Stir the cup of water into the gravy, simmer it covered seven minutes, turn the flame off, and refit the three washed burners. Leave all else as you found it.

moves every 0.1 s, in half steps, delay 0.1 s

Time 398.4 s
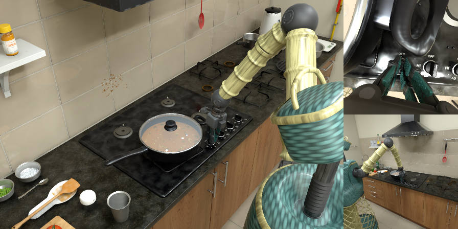C535 R543763571488599507580505560011e603605528

hold
hold
hold
hold
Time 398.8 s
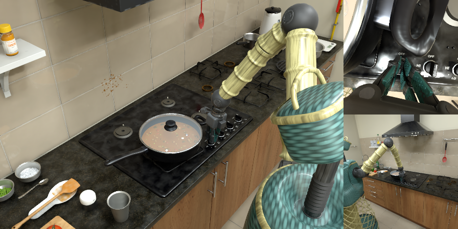C535 R543763571488599507580505560011e603605528

hold
hold
hold
hold
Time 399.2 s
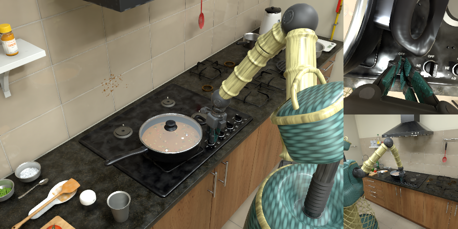C535 R543763571488599507580505560011e603605528

hold
hold
hold
hold
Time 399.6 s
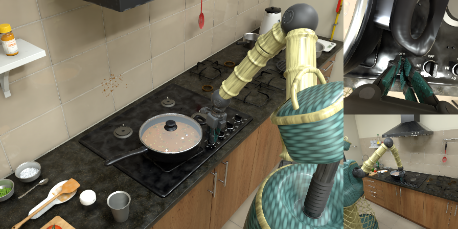C535 R543763571488599507580505560011e603605528

hold
hold
hold
hold
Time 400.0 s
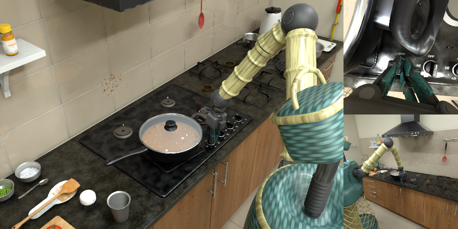C535 R543763571488599507580505560011e603605528

hold
hold
hold
hold
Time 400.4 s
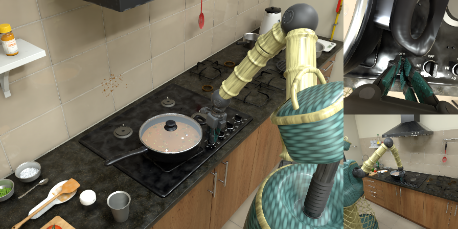C535 R543763571488599507580505560011e603605528

hold
hold
hold
hold
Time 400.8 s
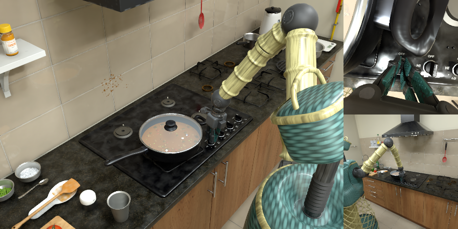C535 R543763571488599507580505560011e603605528

hold
hold
hold
hold
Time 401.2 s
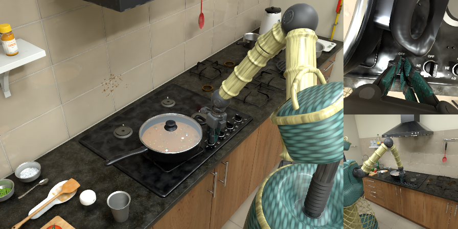C535 R543763571488599507580505560011e603605528

hold
hold
hold
hold
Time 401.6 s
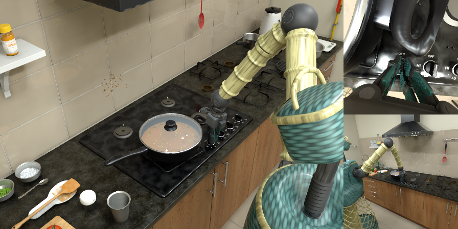C535 R543763571488599507580505560011e603605528

hold
hold
hold
hold
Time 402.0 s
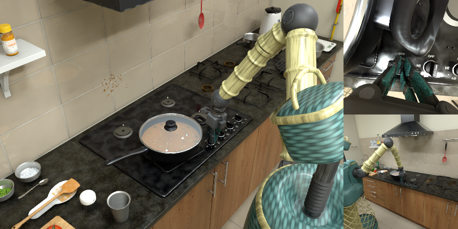C535 R543763571488599507580505560011e603605528

hold
hold
hold
hold
